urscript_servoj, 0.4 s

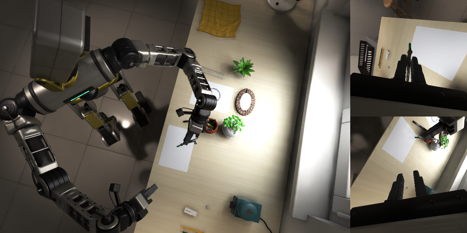R joints 85 1 -46 51 -94 98 -138, 538 59 1032, -9 58 -81, -10 80 59, 23. L joints 14 53 4 111 -90 80 -114, 445 268 900, 39 -64 -66, -52 44 -73, 11. Torso joints 325. Camera 481 195 1803, -17 9 -98, 50 86 0
servoj([1.4915, 0.0130, -0.8005, 0.8927, -1.6359, 1.7087, -2.4034]) # right
rq_move(203) # right
servoj([0.2390, 0.9179, 0.0622, 1.9429, -1.5694, 1.3944, -1.9930]) # left
rq_move(229) # left
set_torso([0.325])

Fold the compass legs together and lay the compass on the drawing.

servoj([-0.0123, 0.9527, 0.3491, 1.9238, -1.4745, 1.3975, -1.8557]) # left
rq_move(255) # left
